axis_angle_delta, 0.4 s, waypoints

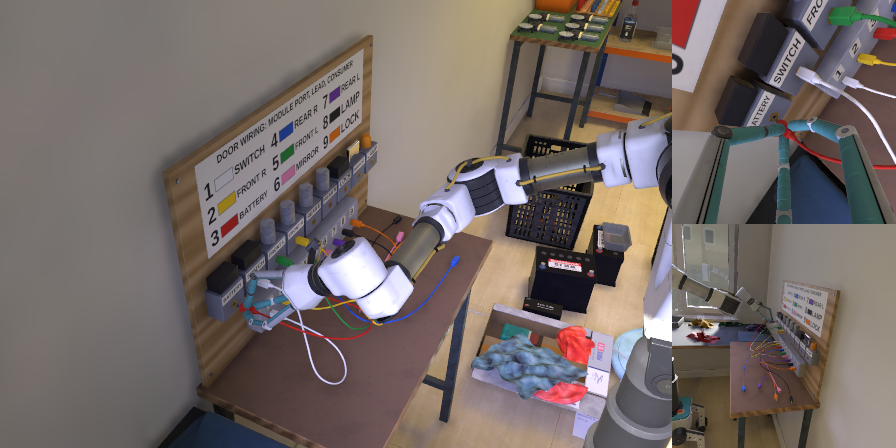R 736 109 209, 76 -9 -64, -64 8 -77, 6, tips 0 -5 197, 11 6 199, -9 6 199. Base. Camera 268 869 1025, 29 -76 -58, -93 -36 0

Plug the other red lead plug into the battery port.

position: 1.4 -0.2 0.1; gripper: 1.6; thumb: 0.0 0.5 -0.1; index: -3.2 -0.8 -1.4; middle: 3.2 -0.8 -1.5
base: 0.0 0.0 0.0
